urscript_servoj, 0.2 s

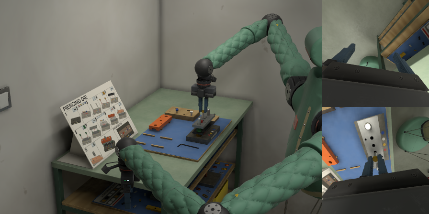R joints 0 111 -3 136 103 -73 -22, 486 -444 155, -1 1 -100, -91 42 1, 14. L joints 71 33 -75 95 74 -96 59, 814 91 -3, 0 0 -100, 0 -100 0, 110. Torso joints 585. Base. Camera 682 1642 960, 0 -94 -35, -100 0 0
servoj([0.0009, 1.9403, -0.0565, 2.3778, 1.7995, -1.2679, -0.3805]) # right
rq_move(222) # right
servoj([1.2387, 0.5678, -1.3025, 1.6564, 1.2940, -1.6726, 1.0361]) # left
rq_move(0) # left
set_torso([0.585])
set_base([0.000, 0.000, 0.0000])

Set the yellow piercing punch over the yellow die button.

servoj([-0.0189, 1.9401, -0.0503, 2.3773, 1.7915, -1.2645, -0.3764]) # right
rq_move(255) # right
set_base([0.000, 0.000, 0.0002])
